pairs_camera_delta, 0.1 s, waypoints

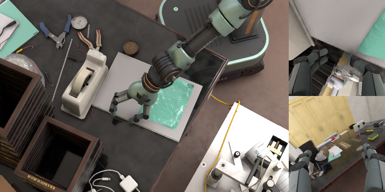R -243 -706 1493, -77 63 -14, -56 -54 63, 126, tips 0 -75 146, 12 74 147, -12 74 147. L -63 59 1484, -54 60 59, 84 47 28, 45, tips 0 31 145, 12 -31 146, -12 -31 147. Camera 1453, 0 -33 -94

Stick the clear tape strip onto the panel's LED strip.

R: position x=+0 y=+0 z=+0 rotation rx=+0.0 ry=-0.1 rz=+0.0 | L: position x=+1 y=-1 z=+3 rotation rx=+0.2 ry=+0.3 rz=-0.1 grip=+7 thumb thumb_x=+0 thumb_y=+8 thumb_z=+1 index index_x=+0 index_y=-1 index_z=+0 middle middle_x=+0 middle_y=-1 middle_z=+0
